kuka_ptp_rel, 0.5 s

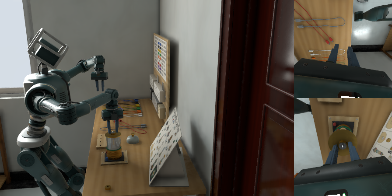R joints 92 61 -87 112 -87 94 -54, 422 -269 172, 0 0 -100, 97 26 0, 31. L joints 108 60 -81 124 112 -105 142, 340 231 281, 0 0 -100, -97 26 0, 27. Torso joints 373. Base. Camera 440 -1783 805, 11 95 -29, 99 -12 -1

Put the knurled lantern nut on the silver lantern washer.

R: PTP_REL {A1 3.03, A2 8.79, A3 3.69, A4 -2.67, A5 2.55, A6 6.25, A7 -11.48}
R: GRIP(42.6)
